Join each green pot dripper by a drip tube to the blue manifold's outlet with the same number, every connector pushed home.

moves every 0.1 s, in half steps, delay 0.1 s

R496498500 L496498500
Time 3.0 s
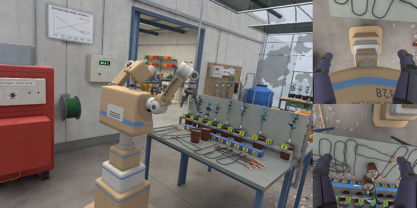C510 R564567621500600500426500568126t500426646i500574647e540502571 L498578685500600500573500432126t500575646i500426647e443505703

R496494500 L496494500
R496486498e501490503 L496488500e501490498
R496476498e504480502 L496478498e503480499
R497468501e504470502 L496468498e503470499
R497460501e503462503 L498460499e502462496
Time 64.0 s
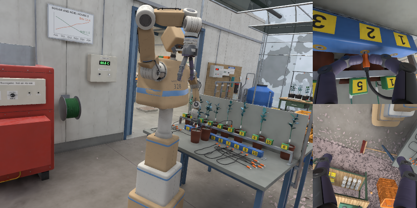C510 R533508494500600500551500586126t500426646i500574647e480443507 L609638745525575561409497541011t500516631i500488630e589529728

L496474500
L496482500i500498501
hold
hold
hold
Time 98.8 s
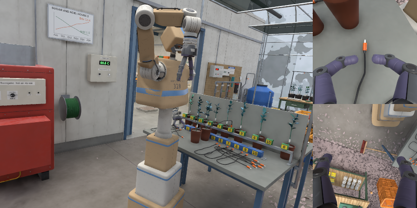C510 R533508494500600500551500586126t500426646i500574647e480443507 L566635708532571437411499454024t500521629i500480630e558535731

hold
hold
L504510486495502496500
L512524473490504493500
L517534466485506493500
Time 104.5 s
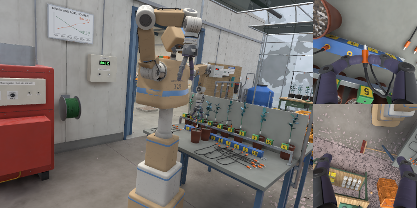C510 R533508494500600500551500586126t500426646i500574647e480443507 L607618731501600498413502550007t500513630i500489630e607493721

L567474532538548464500t500489493i500519488e512490488
L572476530538546460500
L578480526536542455500t500487491i500522484
L591482523534538449500t500485489i500524481
L586490519529528450500t500482487i500527478
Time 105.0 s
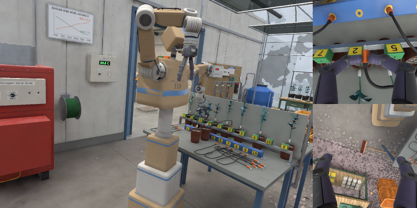C510 R533508494500600500551500586126t500426646i500574647e479443507 L629611740540588524444503583007t500513630i500489630e608492719

L574500511522518455500t500481485i500530474
L552504506515512467500t500479483i500532471
L522500501507504484500
Lt500480484i500531473
L497496497499500497500t500483488i500527479
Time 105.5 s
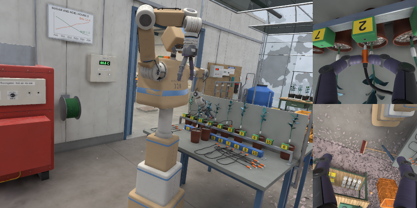C510 R533508494500600500551500586126t500426646i500574647e480443507 L644611742565570530456504590007t500513630i500489630e602505725

Lt500486491i500523484
Lt500490493i500518488
L497502501t500490494i500517489
L497510501
L496512498502500501500
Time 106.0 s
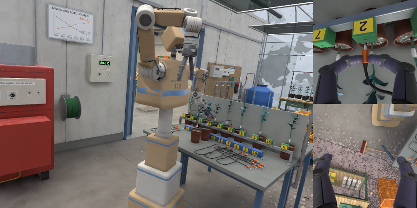C510 R533508494500600500551500586126t500426646i500574647e480443507 L644612742566569529456504590007t500513630i500489630e602506726

L496508498
L498504499
L498504499
L498504499
L498504499t500488492i500520486
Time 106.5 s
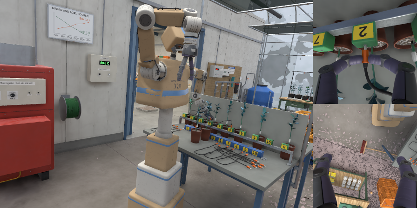C510 R533508494500600500551500586126t500426646i500574647e480443507 L643614742566569530456503590007t500513630i500489630e600509726

L498504499t500489493i500518487
Lt500487491i500522484
Lt500484490i500524482
Lt500482488i500527479
Lt500480486i500529476
L496506500t500478484i500531472
L496512500
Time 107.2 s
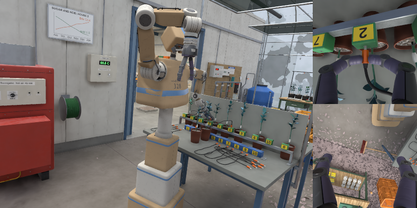C510 R533508494500600500551500586126t500426646i500574647e480443507 L644615742566569530456503590007t500513629i500489630e600509727

L496520500
L496524500
L496528500
L497526503
L496522505t500479483i500531474
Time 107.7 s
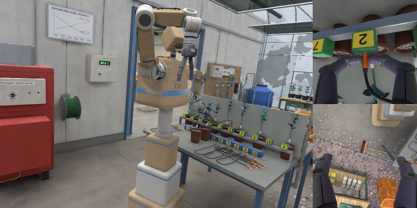C510 R533508493500600500551500586126t500426646i500574647e480443507 L644618742566569530456504590007t500513629i500489629e598513727

L494520504
hold
hold
L497510503t500489494i500518490
L499502502t500500501i500502500
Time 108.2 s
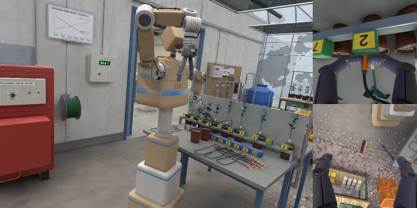C510 R533508493500600500551500586126t500426646i500574647e480443507 L644619742566569530456504590007t500512628i500489628e598514727

L500500500t500503500i500499500
Lt500504500i500497500
L500498500t500503500
L498492499t500502500i500498500
L496482500
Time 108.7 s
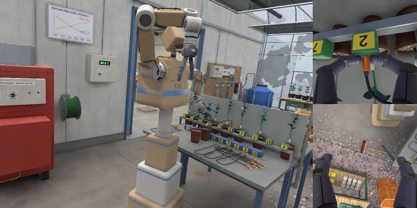C510 R533508494500600500551500586126t500426646i500574647e480443507 L644619742566570530456504590013t500517629i500487629e598513727

L496472500
L496468500i500498500
L496470500t500500501i500498501
L496480500
Li500498502
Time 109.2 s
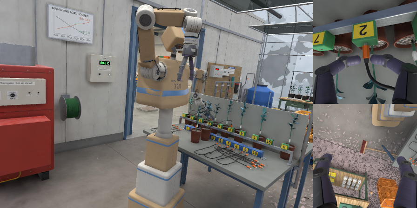C510 R533508494500600500551500586126t500426646i500574647e480443507 L644613742566569530456503590016t500518629i500485629e601507726

hold
hold
L498496499506500487500i500499500
L499496497511500474500
L496498498514500469500
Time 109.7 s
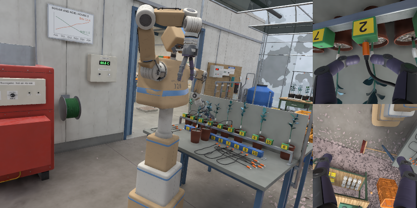C510 R533508494500600500551500586126t500426646i500574647e480443507 L644612742570564531456504590018t500518630i500483630e600509727

L496498500514500469500
L497498501517500468500
L497496501516500470500
L496496498509500480500
hold
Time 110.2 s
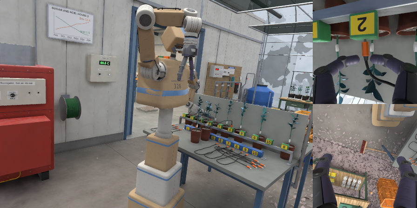C510 R533508494500600500551500586126t500426646i500574647e480443507 L644612743583540538457503590018t500518630i500483630e587530728

hold
hold
L493496501t500495500i500505500
L491494500
L492496499
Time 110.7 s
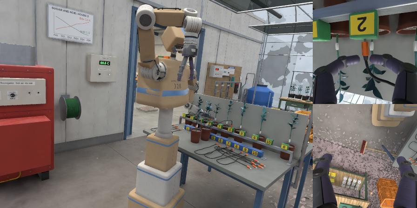C510 R533508494500600500551500586126t500426646i500574647e480443507 L644611743584538539457504590014t500515630i500485630e585533728

Lt500497500i500505500
Lt500497500i500505500
L497496501i500505500
Lt500502500i500505500
Lt500492495i500513492
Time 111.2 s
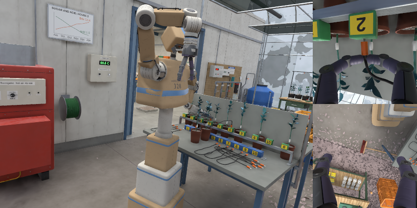C510 R533508494500600500551500586126t500426646i500574647e480443507 L643611743584538539457504590004t500511630i500490631e585533728

Lt500483488i500525480
Lt500477482i500531469
Lt500479484i500530472
Lt500482487i500527478
Lt500485490i500523482
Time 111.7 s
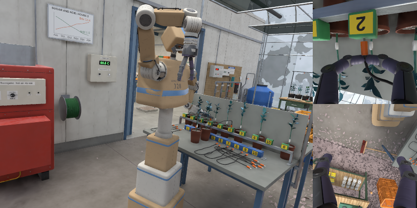C510 R533508494500600500551500586126t500426646i500574647e480443507 L644611743584538539457504590001t500509629i500492630e585533728

Lt500483488i500527478
L497502497t500480485i500530474
L499508497t500479483i500532470
L498514499t500478483
L496520498
L494524499
